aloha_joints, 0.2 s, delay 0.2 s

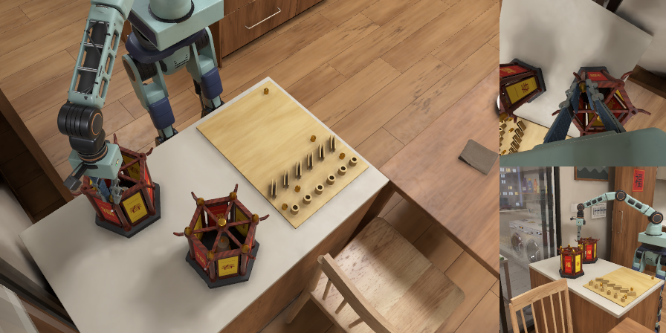R joints 47 54 -5 58 4 63 -2, 466 -507 231, 5 -6 -100, -76 -65 0, 17. Torso joints 436. Base. Camera 1043 -599 1190, -37 37 -85, 66 75 4
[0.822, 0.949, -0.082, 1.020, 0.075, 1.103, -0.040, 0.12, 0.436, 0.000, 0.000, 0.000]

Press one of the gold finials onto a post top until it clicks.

[0.822, 0.965, -0.081, 1.023, 0.076, 1.084, -0.041, 0.06, 0.436, 0.000, 0.000, 0.000]
